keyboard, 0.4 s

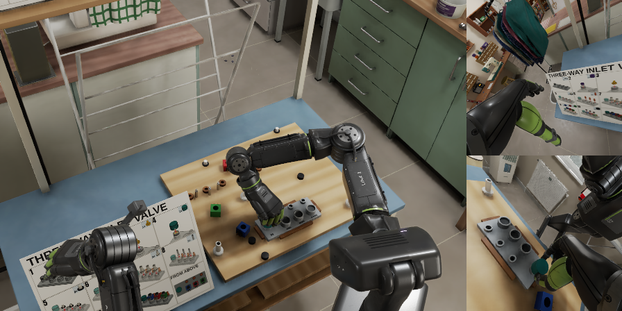R 147 1215 878, 4 100 -1, 77 -4 -64, 18, tips 15 20 124, 16 63 125, 6 44 66, -10 40 58, -21 40 53. L -260 917 520, 0 100 0, 91 0 -42, 96, tips 15 12 123, 21 -106 124, 4 -106 125, -13 -107 122, -28 -104 102. Base. Camera 1287, 3 73 68, 100 -3 0

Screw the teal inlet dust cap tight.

R> a2 e39 x15 middle 0 1 -3 ring 0 1 -1 little -1 1 -2
